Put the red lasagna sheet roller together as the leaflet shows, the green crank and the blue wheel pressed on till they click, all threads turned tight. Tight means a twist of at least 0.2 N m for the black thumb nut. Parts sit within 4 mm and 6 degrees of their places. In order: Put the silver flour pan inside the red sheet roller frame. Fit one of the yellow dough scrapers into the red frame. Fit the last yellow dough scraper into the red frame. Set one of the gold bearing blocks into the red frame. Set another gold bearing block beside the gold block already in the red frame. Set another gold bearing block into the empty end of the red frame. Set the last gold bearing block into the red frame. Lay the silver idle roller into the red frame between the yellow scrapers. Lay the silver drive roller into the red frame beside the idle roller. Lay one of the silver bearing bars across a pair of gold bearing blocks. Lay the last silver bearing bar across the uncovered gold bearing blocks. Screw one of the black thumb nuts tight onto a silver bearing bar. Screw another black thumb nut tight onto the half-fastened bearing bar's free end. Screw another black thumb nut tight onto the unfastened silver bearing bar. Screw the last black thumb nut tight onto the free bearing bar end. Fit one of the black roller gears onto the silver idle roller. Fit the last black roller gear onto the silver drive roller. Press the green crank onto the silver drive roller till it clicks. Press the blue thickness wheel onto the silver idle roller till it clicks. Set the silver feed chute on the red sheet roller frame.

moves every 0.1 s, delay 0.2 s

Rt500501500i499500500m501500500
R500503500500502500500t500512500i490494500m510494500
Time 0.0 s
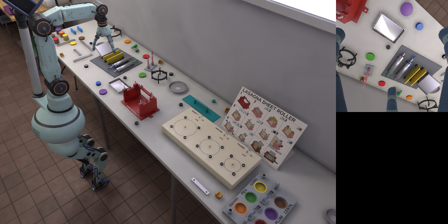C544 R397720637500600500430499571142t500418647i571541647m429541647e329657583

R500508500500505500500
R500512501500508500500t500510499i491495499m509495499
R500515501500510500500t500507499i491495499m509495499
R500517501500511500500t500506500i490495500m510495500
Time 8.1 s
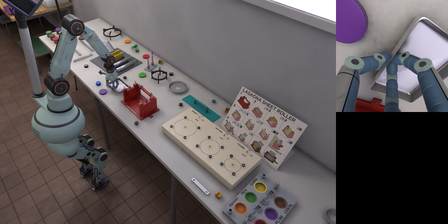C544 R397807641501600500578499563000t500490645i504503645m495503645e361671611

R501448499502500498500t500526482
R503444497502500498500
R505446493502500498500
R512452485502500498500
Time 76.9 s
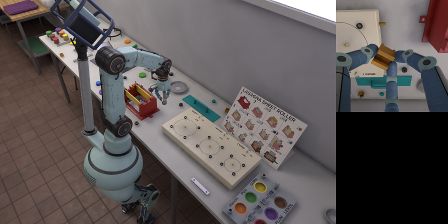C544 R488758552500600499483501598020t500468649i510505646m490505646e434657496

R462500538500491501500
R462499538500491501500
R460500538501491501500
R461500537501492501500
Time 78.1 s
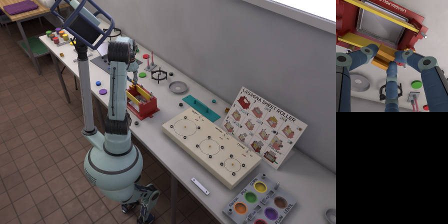C544 R438760601501600500447501585020t500468649i510505646m490505646e440662521

R487531513500495500500
R496527505
R500514500501499501500
R500504499
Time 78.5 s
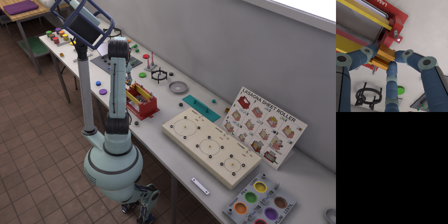C544 R427772611501600499438501578020t500468649i510505646m490505646e437668535

hold
hold
R499501500498500498500
R498501500497499497500
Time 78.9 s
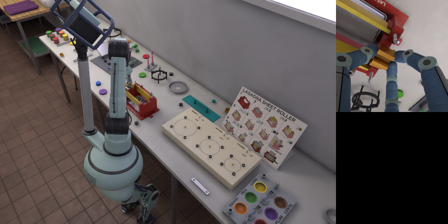C544 R427775611500600500437500578020t500468649i510505646m490505646e437669537

R497502500497499497500
R498502500498499498500
R499502500
R500503499499500500500
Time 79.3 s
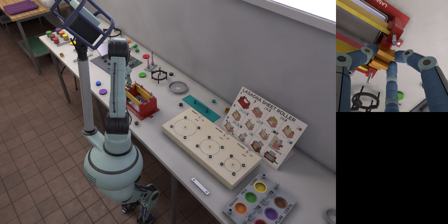C544 R427776611503600496436505577020t500468649i510505646m490505646e436670539

R500504499
R500506500
R500509500
R500511500
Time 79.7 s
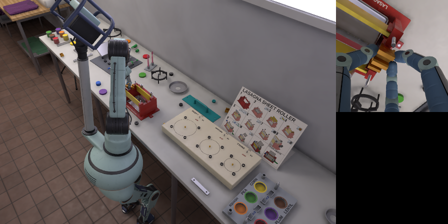C544 R426777611504600495436506577020t500468649i510505646m490505646e435670540

R500510500
R500508500
R500505500
hold
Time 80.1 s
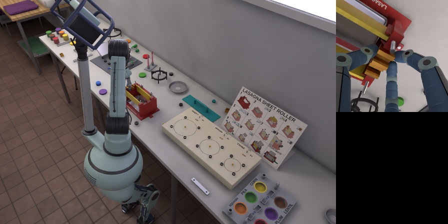C544 R426782611504600495436506577020t500468649i510505646m490505646e435672542

hold
Rt500495500i503501500m497501500
Rt500496499
Ri503502500m497502500
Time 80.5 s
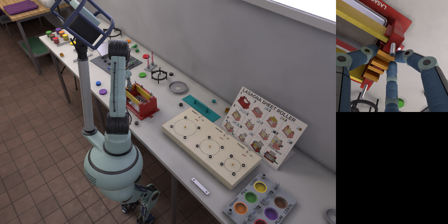C544 R426783611504600495436506577020t500468649i510505646m490505646e435672543

Rt500496499i502502500m498502500
Rt500495499i502502500m498502500
Ri503502500m497502500
Rt500497499i503502501m497502501
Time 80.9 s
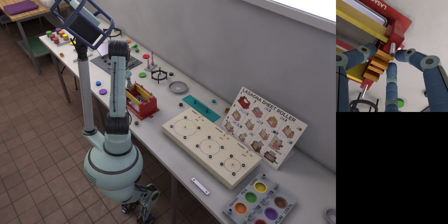C544 R426783611504600495436506577028t500463648i513507646m487507646e435672543

hold
hold
hold
R500484500
R503469499500502500500t500501500
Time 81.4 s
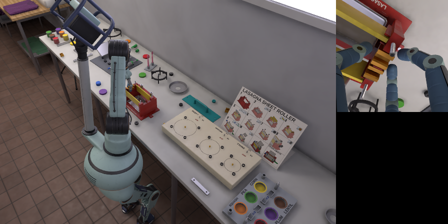C544 R426783611504600495436506577036t500458647i516509647m484509647e435672543

R518467496501509500500
R535474493501517500500
R547485491501522500500
R551495491501523500500
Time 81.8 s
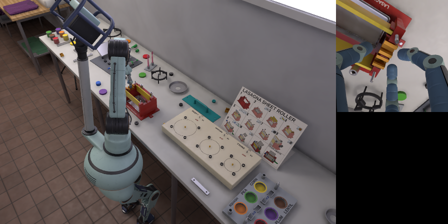C544 R429773610503600496441505580036t500459647i516509647m484509647e437669537

R552500490502522500500
R553502489502522500500
R552502489501522500500
R552503490501523499500
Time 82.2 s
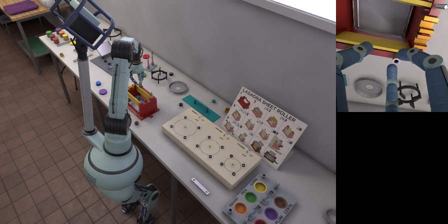C544 R451769605501600497470503595036t500459647i516509647m484509647e443666531

R552503490502523499500
R553503490502522499500
R553503489502522500500
R552504489502522500500
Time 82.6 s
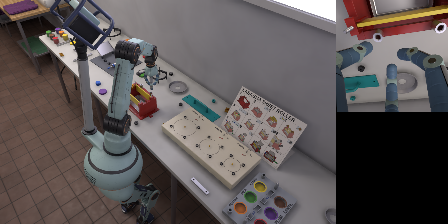C544 R474770601500600499505501600036t500459647i516509647m484509647e449667528

R551504490502522499500
R552504490502522499500
R552503490502522499500
R552503489502522499500
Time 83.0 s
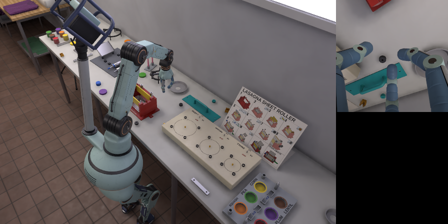C544 R497772595500600502538498593036t500459647i516509647m484509647e457669529

R551503490502522499500
R552504490502523500500
R553504490503522500500
R552504489503522499500
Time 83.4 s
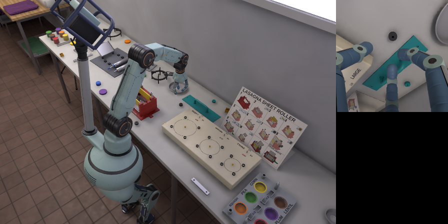C544 R520773591501600505566495575036t500459647i516509647m484509647e466673530

R552504489503523499500
R551503490503522499500
R552503490503522499500
R552504490503522499500
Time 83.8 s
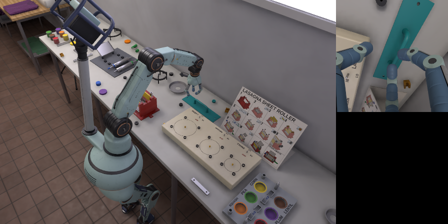C544 R543775586503600509588493548036t500459647i516509647m484509647e477680531

R552504490503522499500
R551504490503522499500
R552506490504522498500
R552508490504522498500
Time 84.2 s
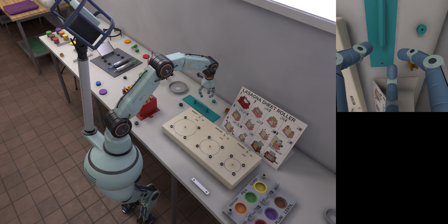C544 R566776581507599511598492516036t500459647i516509647m484509647e490690531

R551512490504522499500
R548518491504522499500
R539527493504521498500
R528534494504519498500
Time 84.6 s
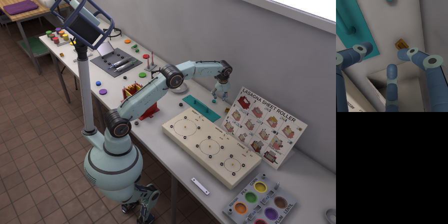C544 R588780576512598513598491481036t500459647i516509647m484509647e504707531

R515532498502512498500
R506527500
R501515501501501499500
hold
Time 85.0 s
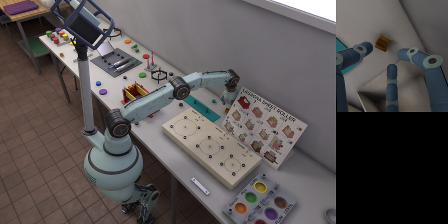C544 R601793573517598514589491456036t500459647i516509647m484509647e511724530

hold
R499505502
R499511503499499500500
R500516502
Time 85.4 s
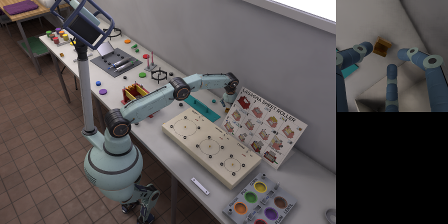C544 R602797573518597514589491455036t500459647i516509647m484509647e512724530

R500518501
R500516500
R500512500
hold
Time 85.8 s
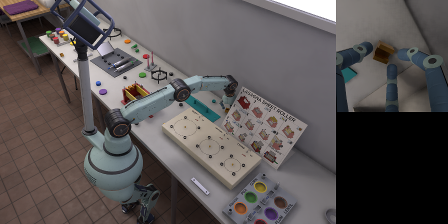C544 R601803574517598514589491455036t500459647i516509647m484509647e512728531

hold
R500500500
hold
Rt500506500i498498500m503498500
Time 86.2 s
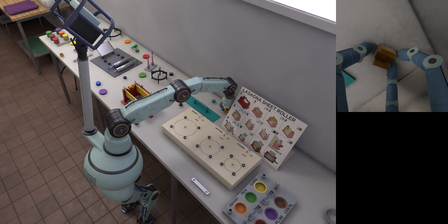C544 R601806574517598514589490455036t500459647i516509647m484509647e512729531

Rt500503501
Rt500503501i497498500
Rt500503501i497499500m503498500
Rt500505501i497499500m503498500
Rt500505501i497498500
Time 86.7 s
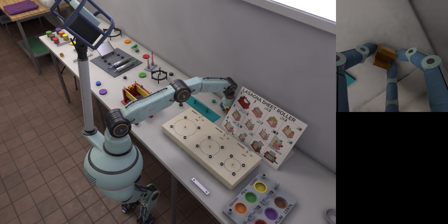C544 R601806574517598514589490455030t500463648i514508647m487508647e512729531

Rt500506500
Rt500507499
Rt500507499i498498499m502499499
Ri497497498m503498498
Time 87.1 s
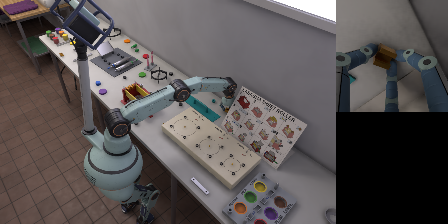C544 R601806574517598514589491455023t500468649i511507648m489507647e512729531

Rm503496498
Ri497495498m503495498
Ri498494498m503494498
R500498500i498493497m503493497
R499484500
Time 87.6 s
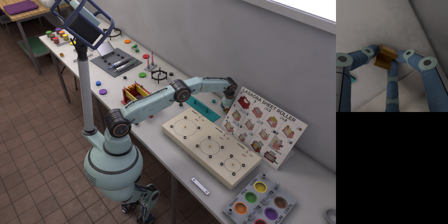C544 R601806574517598514589491455022t500469649i510507647m490507647e513729531

R498467499500501500500
R496454498500502500500
R494448498500504500500
R487448498500504500500
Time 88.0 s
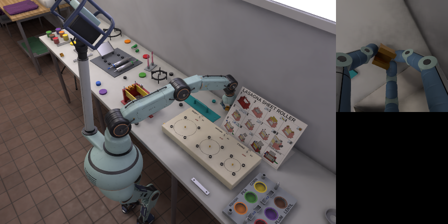C544 R601799574517598514589490455021t500467650i511505646m490505646e511725531

R479452499500504500500
R469459499500504500500
R459468499500504501500
R452477498500505501500
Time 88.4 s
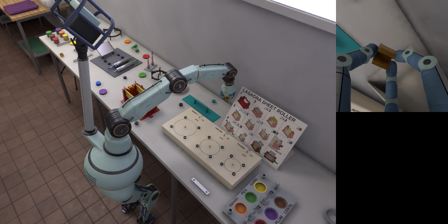C544 R595777573519597513586490450021t500467650i511505646m490505646e505708529

R448485499500504501500
R446492500499504501500
R446497500499504501500
R446499499500504501500
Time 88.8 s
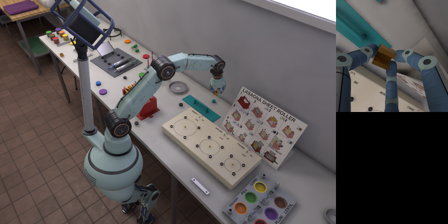C544 R575766573520597512582490444021t500467650i511505646m490505646e488686526

R445499499500504501500
R445499500500504501500
R446500500500504501500
R446500500500505501500
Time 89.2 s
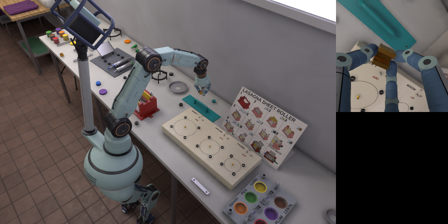C544 R552766573520597510579490439021t500467650i511505646m490505646e471673523

R445499500500505501500
R446499500500504501500
R446500500500504501500
R446500500500504501500
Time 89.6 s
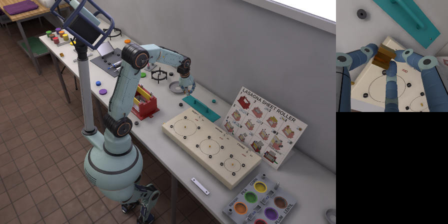C544 R528766574521597509574490434021t500467650i511505646m490505646e457665517

R446500500500504501500
R446500500500504501500
R446500500500504501500
R446501500500504501500
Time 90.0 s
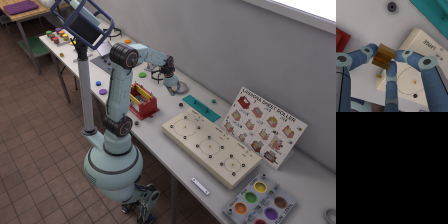C544 R504766574521597508570490429021t500467650i511505646m490505646e446660509

R447504500500504501500
R450508500500504501500
R455512500500504501500
R470519501500503501500
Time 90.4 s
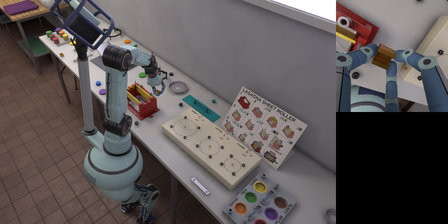C544 R480767574522597507565490425021t500467650i511505646m490504646e440658502

R486522501
R497514500
R500505500
hold
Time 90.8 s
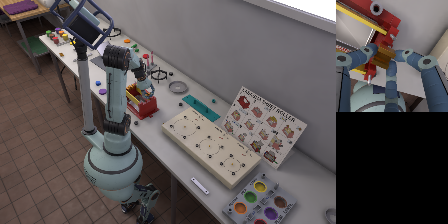C544 R467774574523597506562490422021t500467650i511505646m490504646e440659504

hold
R502501499502500504500
R504502497505500507500
R504501497505499505500
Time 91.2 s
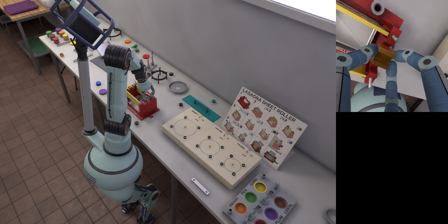C544 R467775574522597506562491422021t500467650i511505646m490504646e441659505

R502501499503499503500
R500502500
R500503500
R500505500
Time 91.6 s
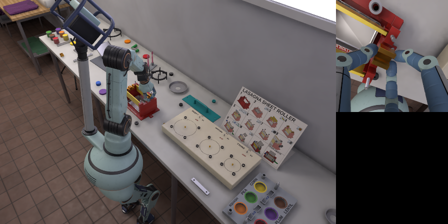C544 R468776573514598512563500422021t500467650i511505646m490504646e440658503

R500507499
R500509500
R500511500
R500510500
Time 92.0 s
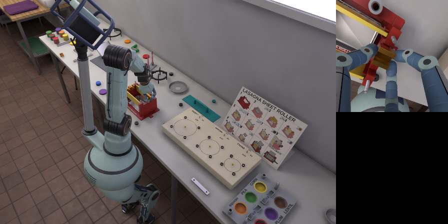C544 R468779573514598512563500422021t500467650i511505646m490504646e441659504

R500508500
hold
R500501500
hold
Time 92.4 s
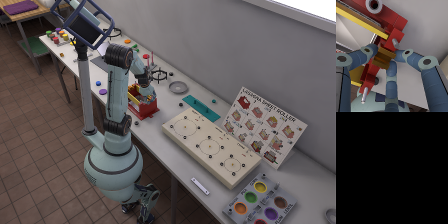C544 R468783573514598512563500422021t500467650i511505646m490504646e442659508

hold
Rt500495500i503501500m497501500
Rt500496499
Ri503502500m497502500
